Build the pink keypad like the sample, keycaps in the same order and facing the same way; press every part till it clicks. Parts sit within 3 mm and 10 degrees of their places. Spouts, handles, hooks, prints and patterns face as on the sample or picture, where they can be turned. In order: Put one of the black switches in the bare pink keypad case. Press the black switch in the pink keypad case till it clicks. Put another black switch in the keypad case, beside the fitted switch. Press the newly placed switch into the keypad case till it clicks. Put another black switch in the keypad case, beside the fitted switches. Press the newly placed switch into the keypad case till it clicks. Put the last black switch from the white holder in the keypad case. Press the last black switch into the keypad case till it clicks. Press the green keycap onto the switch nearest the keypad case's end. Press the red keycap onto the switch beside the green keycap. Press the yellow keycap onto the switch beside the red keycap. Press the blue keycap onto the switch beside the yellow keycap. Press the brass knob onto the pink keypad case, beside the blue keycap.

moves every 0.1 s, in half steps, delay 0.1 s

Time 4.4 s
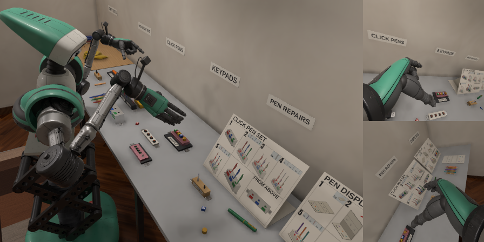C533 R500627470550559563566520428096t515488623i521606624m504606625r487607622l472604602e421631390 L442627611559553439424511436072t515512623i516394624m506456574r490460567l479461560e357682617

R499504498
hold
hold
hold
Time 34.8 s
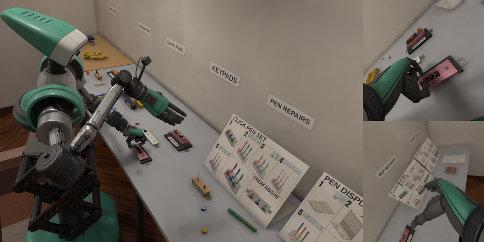C533 R501627471550560563566520428096t515488623i521606624m504606625r487607622l472604602e421631390 L457721528499600500415499447010t518471606i518435608m506457572r490460562l478461557e389697582

Lr500500502
Lm500500501r500500502
L500502500t500495500i500505500r500500503l501501501
L500504500
L500504500497500499500i500505500
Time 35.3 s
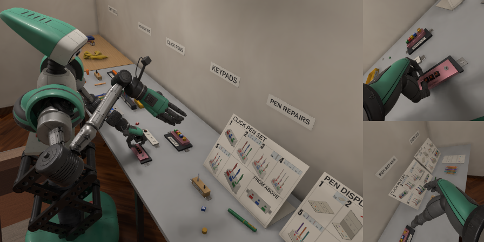C533 R501627471550560563566520428096t515488623i521606624m504606625r487607622l472604602e421631390 L457721528499600500415500447007t518469606i518438608m506457574r490460565l478461560e389697582

Lt500498500i501505500
L498506501500500500500
L497512499t500498500i500503500e509494505
L497516499500498500500t500497500
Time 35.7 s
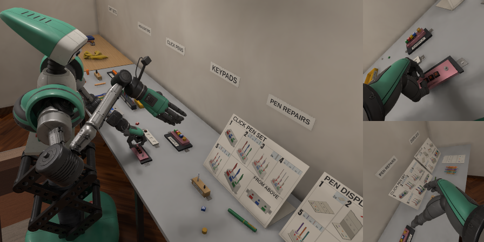C533 R501627471550560563566520428096t515488623i521606624m504606625r487607622l472604602e421631390 L457721528499600499415499447001t518466607i519443608m506457574r490460566l479461560e388697583

L497518499500494500500
L496520500500490500500t500501499i500502499
L496524500500486500500t500500499i501505497m500500498r500500498l500499498
L497528499500488500500i502507496m500500497r500500497l501500497
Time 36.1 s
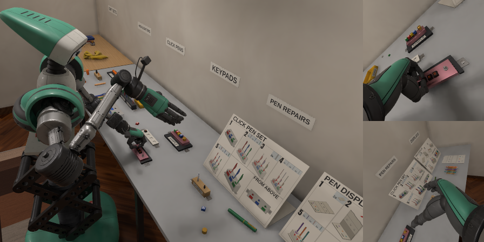C533 R501627471550559563566520428096t515488623i521606624m504606625r487607622l472604602e421630390 L457724528500600499418500443000t517463604i518442609m506457574r490460566l479461560e388697582

L497530499501492502500t501499502m500500497
L496530500t501498502i501507497m500500497r500500497l501500497
L497530499
Lt501497502i501509497m500500497r500500497l500500498
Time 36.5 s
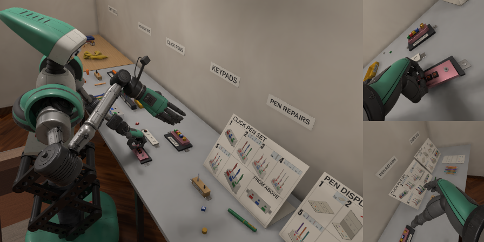C533 R500627471550559563566520428096t515488623i521606624m504606625r487607622l472604602e421630390 L457724528501600498421500439000t517463602i519441608m506457570r490460562l479461556e388698581

Li502510496m500500497r500500497l500500498
hold
L496520502502506504500t501498501i500505498r500500499
L496502502504518503500t499500500i499500500m500500502r500500502l500500501
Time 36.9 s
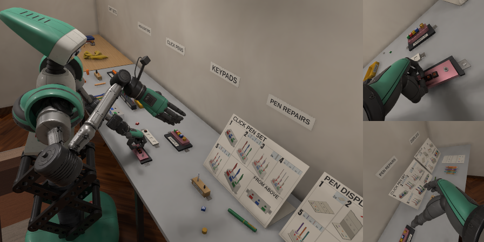C533 R500627471550559563566520428096t515488623i521606624m504606625r487607622l472604602e421630390 L457724528501600498421500439000t517463601i520441608m506457567r490460559l479461554e388698581

R499504494 L498490501503520501500t499501500i499499500r500500502
L497486499t500502500i500498500
L496480500t500503501i500497500
L496474500500500500500t500508503i499492500m500500502r500500502l500500502
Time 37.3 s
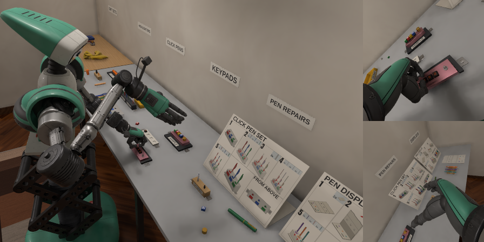C533 R501627471550560563566520428096t515488623i521606624m504606625r487607622l472604602e421631390 L457722528500600500415500447001t516464602i519440608m506457569r490460561l479461555e388697583

L500470509t501508504m500500503r500499503l500500503
L503472525m500500504r500499504l500500503
L506480553500502500500t501503502r500500502
L508488581r500500502l501500502e487482564
